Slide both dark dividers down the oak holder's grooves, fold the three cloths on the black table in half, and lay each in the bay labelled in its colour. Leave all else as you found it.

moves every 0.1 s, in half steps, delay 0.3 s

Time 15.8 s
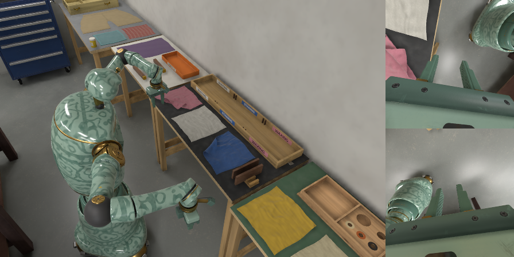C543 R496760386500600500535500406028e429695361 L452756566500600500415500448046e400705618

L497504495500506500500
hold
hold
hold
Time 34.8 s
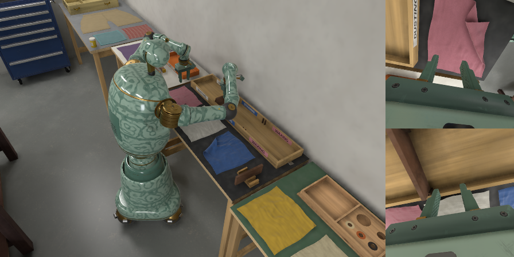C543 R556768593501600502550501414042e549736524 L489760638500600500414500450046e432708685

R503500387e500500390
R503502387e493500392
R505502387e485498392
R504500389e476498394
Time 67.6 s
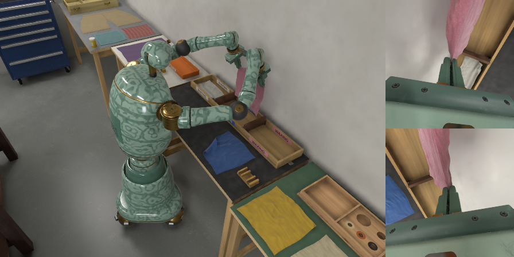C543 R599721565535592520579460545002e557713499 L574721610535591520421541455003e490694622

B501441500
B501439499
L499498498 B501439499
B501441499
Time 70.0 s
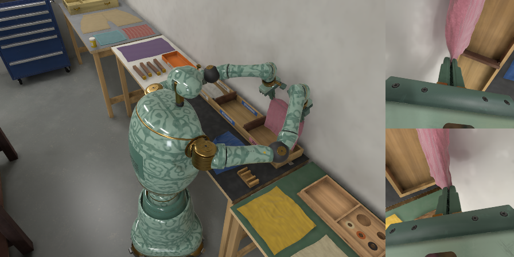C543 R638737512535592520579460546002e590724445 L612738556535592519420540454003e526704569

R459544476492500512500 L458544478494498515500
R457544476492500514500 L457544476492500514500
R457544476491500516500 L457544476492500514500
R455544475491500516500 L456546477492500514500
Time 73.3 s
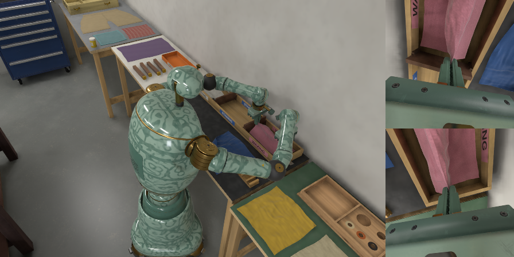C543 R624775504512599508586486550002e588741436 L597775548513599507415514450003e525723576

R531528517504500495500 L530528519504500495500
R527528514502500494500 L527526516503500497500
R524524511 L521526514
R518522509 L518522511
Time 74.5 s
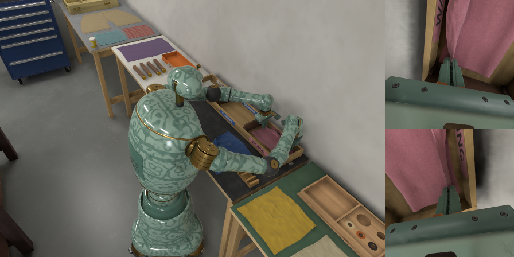C543 R637789511518598510585479549002e586748447 L610789555518598510415520451003e529730562

hold
hold
R501498498500500500528 L498496499501500498527
R501496498
L500496500500500500500
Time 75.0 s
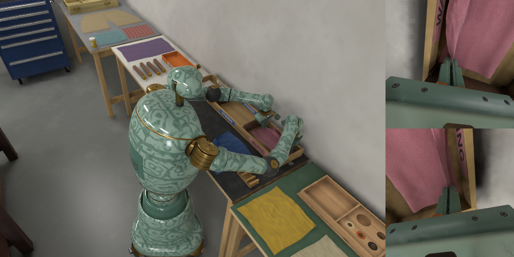C543 R637789512518598510585479549002e586748448 L610789555518598510415520451003e529730562

R498496501 L500496500
R498490499 L499488498
R498478499 L498478499
R498456499 L498458499
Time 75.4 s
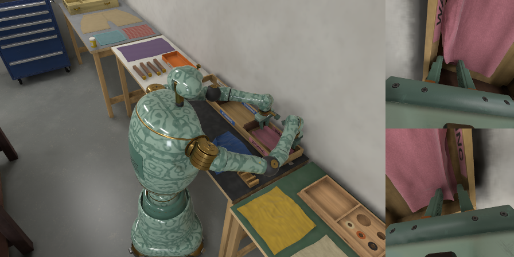C543 R637788511518598510585479549030e586747448 L610789555518598510416521451030e529730562

R492440498 L494442498
R476434495 L477432494
R457438490 L458434488e482466565
R434450484499500502500 L433448486499500502500e471470581
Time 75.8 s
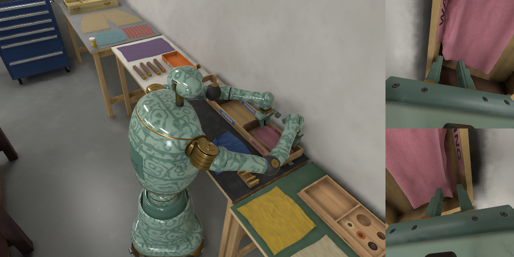C543 R637782511518598510585479549030e587744447 L610783555518598510416521451030e529727564

R413466478499500504500 L410466479498500506500e464476583
R399486474496500507500 L397484475496500507500
R394498472495500509500 L391496474495500509500
R390504471495500511500 L389506473495500511500
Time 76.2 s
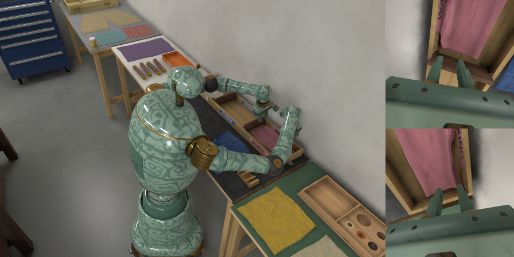C543 R627771509518598510585479549030e588740439 L600771553518598510416521451030e523721580

R390506471494500513500e498488464 L390508471494500513500
R390508471494500513500e498488470 L390508471492500512500
R387508473495500511500e499486475 L390508471492500512500
R388506471495500511500e499484481 L389508473495500511500
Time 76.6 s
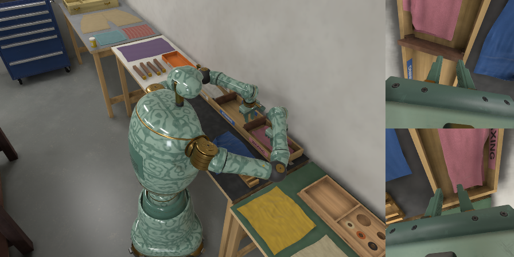C543 R608770504514599508585484550030e588738431 L581770548514599508415516450030e517719591

R390506471494500513500e499484487 L389508473495500511500
R394506472492500512500e502486494 L395506473495500511500
R401506474493500510500 L404506473495500511500
R424504481496500507500 L424506481495500509500
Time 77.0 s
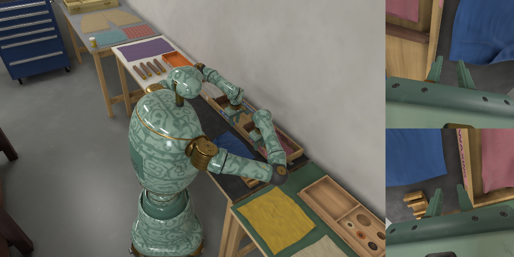C543 R585771498508600504586491550030e588735425 L559771543508600504414509450030e510716599

R449504488498500506500 L449504488496500507500
R472502494 L475502493
hold
hold
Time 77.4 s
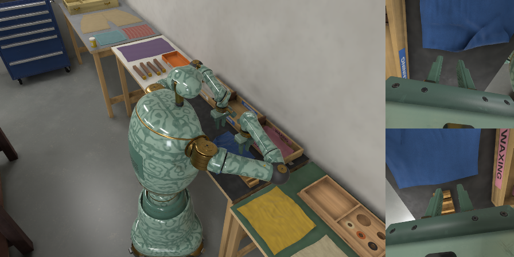C543 R565773492502600500586498551030e588732425 L538772538502600500413502450030e505714603

hold
hold
hold
R511506505500500500516 L509508505500500500516
R523516515 L524518511
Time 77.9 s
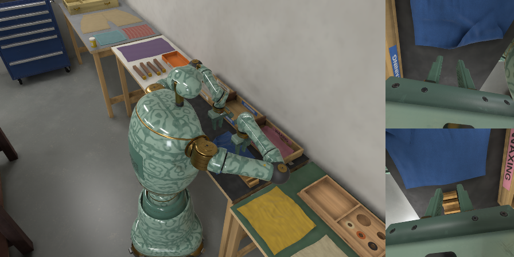C543 R563773492500600500586500550030e588732425 L536773537500600500413500450030e505714603

R539530525 L543530518
R551538533 L556540524
R557542535e494544521 L561546527
R553544533e492546523 L559548527
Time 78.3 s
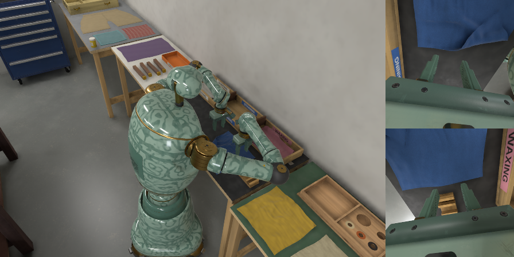C543 R567776495500600500586500550046e588735427 L541776539500600500413500450046e506717603

R539550525e489546518 L544550521
R524552517e487544511 L528552512
R510546507 L511546505
R501536502 L502536501
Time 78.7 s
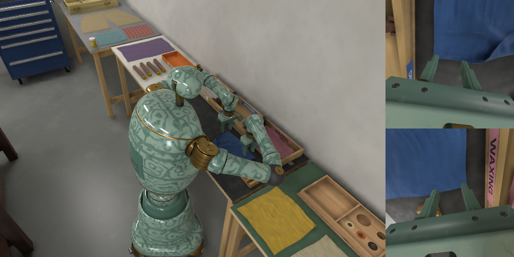C543 R578786502499600500586501550046e586744431 L553786544500600500413499450046e507726602

R498524499 L498524499
R498514499 L500514500
R500506500
hold
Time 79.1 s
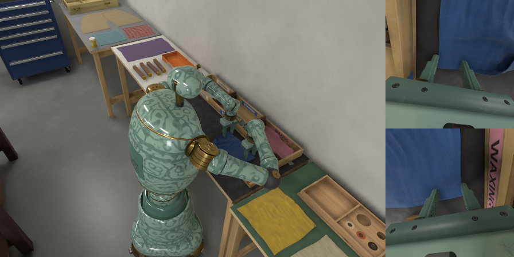C543 R579794503500600500586500550046e584751431 L555794545500600500413500450046e507732601

hold
R500506500500500500490 L500508500500500500490
R502506501500500500490 L501508502500500500490
R502506501500500500490 L501508502500500500490
R502506501500502500490 L501508502500500500490
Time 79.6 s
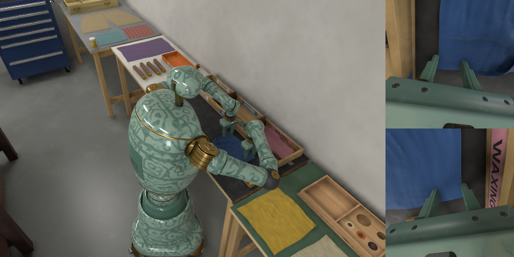C543 R579794503500600500586500550042e584751431 L555794545500600500413500450044e507732601

R500506500500502500490 L500508500500500500490
R500506500500500500490 L500508500500500500490
R502506501500500500490 L500508500500500500491
R502506501500500500491 L500508500500500500491
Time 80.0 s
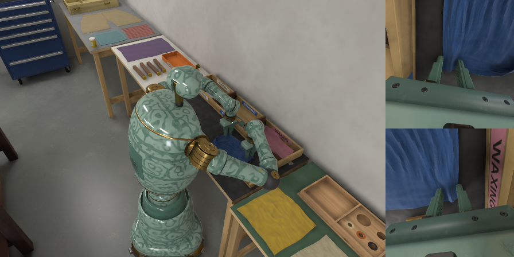C543 R579794503500600500587500550028e584751431 L555794545500600500413500450019e507732601

R500506500500500500495 L499508502500500500495
R501506498498500499495 L499508502500500500495
hold
R500506500499500502500
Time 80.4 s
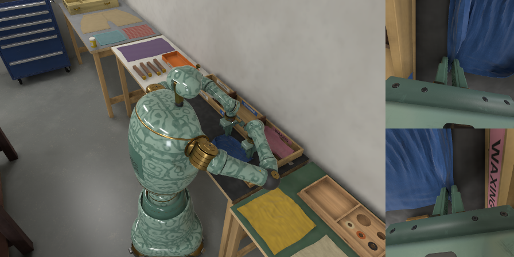C543 R579794503500600500587499550009e584751431 L555794545500600500413500450010e507732601

hold
hold
R499500498 L499500502
R497492497 L498492499
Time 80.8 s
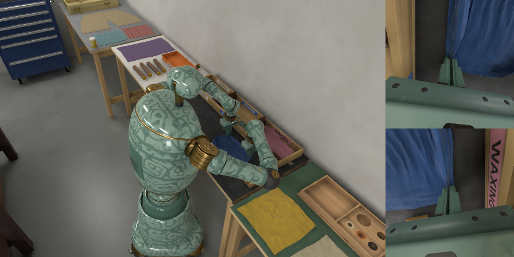C543 R579794503500600500587500550003e584751431 L555794545501600499413500450003e507732601

R495476495 L494476498
R491460493 L489458495
R488446492 L487444496
R488438492 L487436496
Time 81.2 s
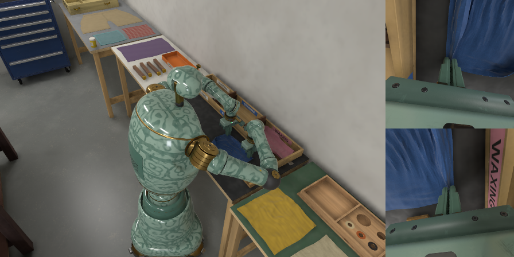C543 R579793503500600500587500550003e585749431 L555794545500600500413500450003e507731601

R490430491 L487428494
R490424493501500498500e512446501 L487422494502500501500e498448501
R491418495e512442503 L488416499502500499500
R492414498501500498500e511434505 L489412501
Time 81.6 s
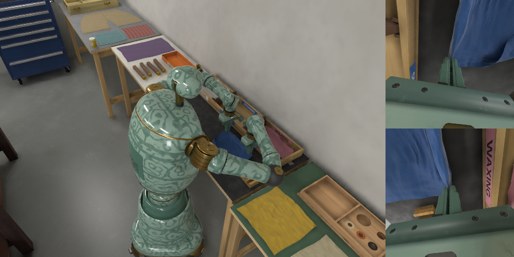C543 R577781501500600500587500550003e588739430 L552782544501600500413500450003e507721602

R492410498501500496500e507426504 L489410501503500497500
R494408498501500496500e503424503 L491408504503500497500
R495408505501500496500e501426511 L491410510503500497500
R498414516501500496500e498432520 L495414519503500497500
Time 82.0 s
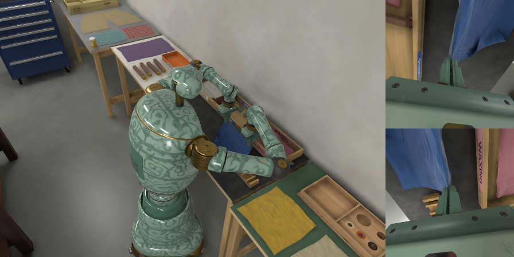C543 R575766501501600501587498550003e589729431 L550766544502600500413502450003e506712603

R501420534502500494500e497436534 L498420537504500495500
R505424549505502491500e491430545 L502424552504500493500
R508432567505502489500e488432557 L503434571507500491500
R513436580505500489500e486446571 L507438585507500491500
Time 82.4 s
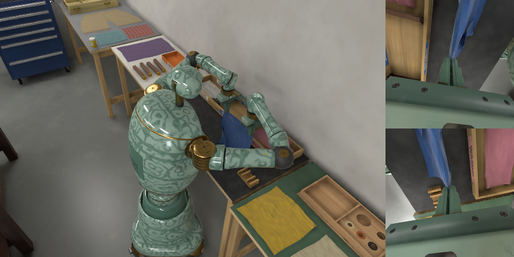C543 R574745503505600503586495550003e589711435 L549745546505600502413506450003e500696603

R515440587505500489500 L510440592507500491500
R516444590506500487500 L513444593507500490500
R521452589506500487500 L517452594510500488500
R527462589506500487500 L523462596510498488500
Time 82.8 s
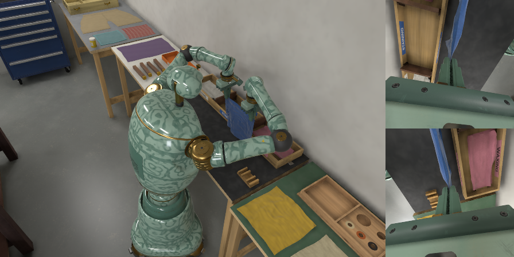C543 R575731517511599507586487550003e587699449 L550731561512599506414513451003e490692608

R535474589508500486500 L531476596509498490500
R544484589508500486500 L540486594509500490500
R548494588508500486500 L545494593510500488500
R550498589508500486500e470532585 L546498594510498486500
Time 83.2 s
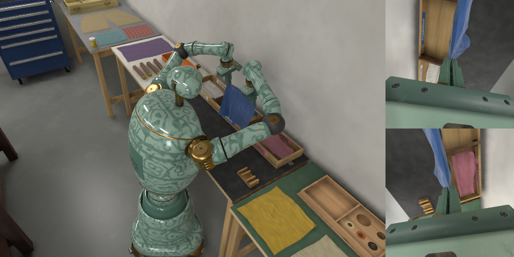C543 R579723534517598510585480549003e583695462 L553722577519598510415521451003e485692611

R550500589508500486500 L546500594510498486500
R551500585506500485500 L545502591510500488500
R546498573506500485500 L540500580509500490500
R538498558506502487500 L532500565507498491500
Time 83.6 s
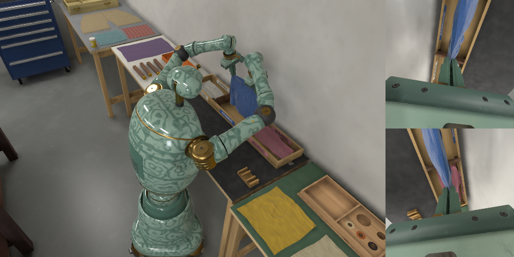C543 R589721555526595516582469548003e574700483 L564720598528595515418532453003e486699613

R528500541505502491500 L522500548506498493500
R518500526502500492500 L514502533505498495500
R511500511 L505502518
L500502508
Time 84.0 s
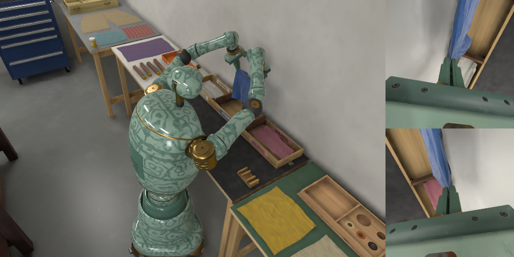C543 R597721570533593519580462546003e564700496 L572720613534592518420538454003e489703613

hold
hold
L499502504502500501500
R505506497 L499506504
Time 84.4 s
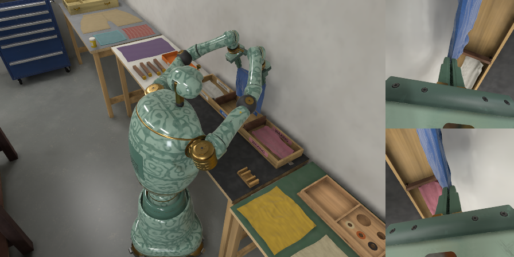C543 R598721572534592520579460546003e562700497 L573720616536591519421540454003e489704613

R507512498 L502514507
R510526501 L506528510
R515540504 L509542513
R519552507 L511552513
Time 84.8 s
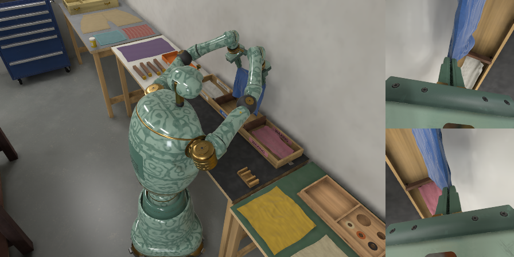C543 R598721573535592520579460546003e562700497 L573721616536591519421541455003e489705613

R517556507 L511558513
R512556503 L506558510
R505554497 L498554506501498502500
R494552490497500503500 L490550499499498504500
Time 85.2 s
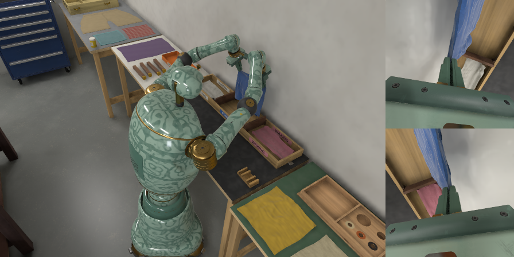C543 R601729575535592520579460546003e563706498 L576730618536591519421541455003e490710614

R482550484494500507500 L479550492498500508500
R472548480493500509500 L468550487495500511500
R465548476493502510500 L459548484494500513500
R462550473490502514500 L456548479494498515500
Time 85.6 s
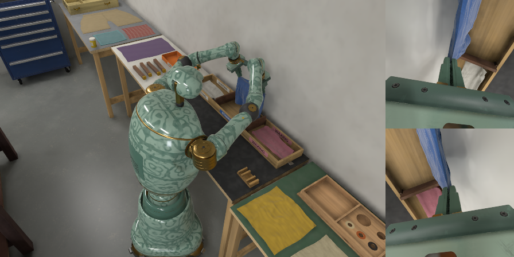C543 R600740574533592520580462546003e567713496 L575740617534592519420539454003e488716616

R462548473490500514500 L456548479494498515500
R462548473490500514500 L458548480493500517500
R460548472490500514500 L456548479491500516500
R460548472490502514500 L456548479491500516500
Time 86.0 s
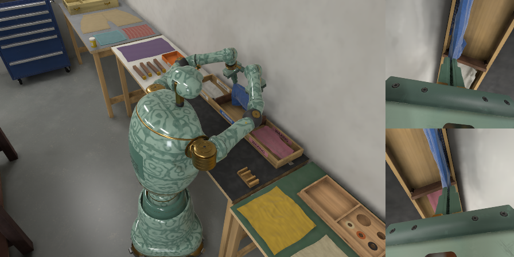C543 R593750570525596515583471548003e571719492 L568750613526595514417530452003e483719618

R460548472490502514500 L456548479494500515500
R462546473492500514500 L458546480494498515500
R466542474492500514500 L460544480494498515500
R470536479492500512500 L465536484494500513500
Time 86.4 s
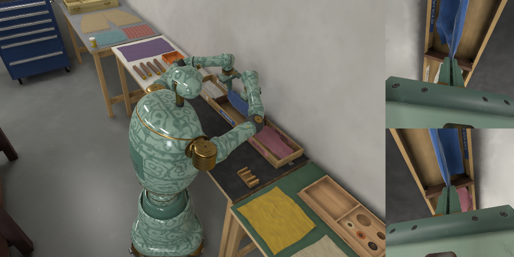C543 R584759565516598509585481549003e573725489 L559759609516598508415518451003e480721620

R480526484493500509500 L474526491495500509500
R488516490 L485516496498500506500
R496508493 L492508500
R499504496
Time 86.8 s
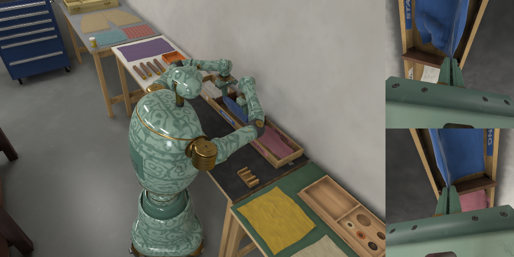C543 R577767561507600505586491550003e575729487 L552767604508600504414509451003e477723620

hold
hold
R508504500 L504506507
R515508504499500498500 L511508511502500499500
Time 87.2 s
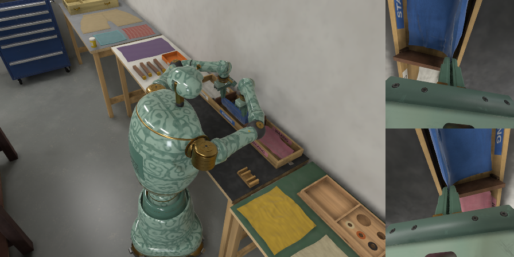C543 R576768560506600504586493550003e575729487 L551768604507600503413507451003e477724620

R526514511502500494500 L522514517505500497500
R535518516502500492500 L533520524506498493500
R543524518503500490500 L540524528506498493500
R544528521505500491500 L540526528506500493500
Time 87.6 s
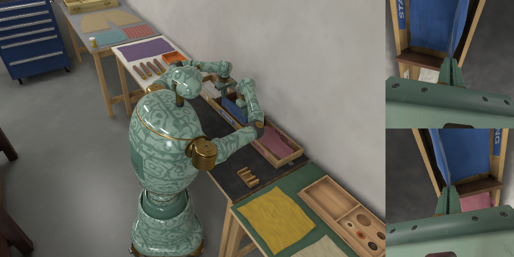C543 R579769562507600505586491550003e574730488 L554769605508600504413509451003e478725620

R542530520505500491500 L538530527506500493500
R541532518503500490500 L537534525507500491500
R541534518503500490500 L535534524507500491500
R537534517502500492500 L533534524506500493500
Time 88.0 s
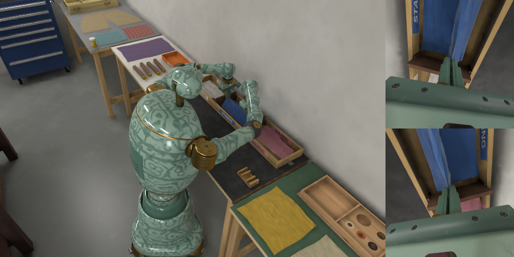C543 R587775567512599508585485550003e571733491 L562775610513599506414514451003e483729618

R534530514502502494500 L529534523
R530528511502502494500 L524530519505500497500
R526526509501500496500 L518528516
R521526508 L517526515
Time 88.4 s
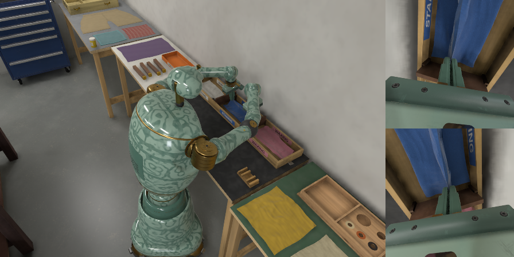C543 R593780570516598510585481549003e568734494 L569781614517598509415519451003e486732616

R519522505 L515524514
R519520505 L511522513
R514514502 L507516510
R511510499e479490515 L504512507
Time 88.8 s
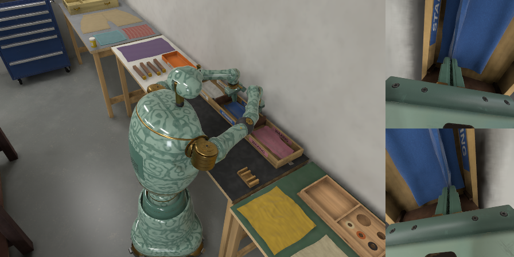C543 R598786573517598511585480549003e564734498 L573786616518598509415521452003e490735614

Re487494509
hold
hold
R504502495499500498528 L496502505502498501527
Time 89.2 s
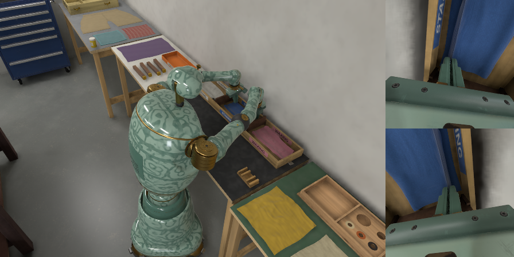C543 R600788574517598511585480549003e558731503 L575789618518598510415521452003e492737612

L496500505
R499500498
hold
R498494499 L499494498
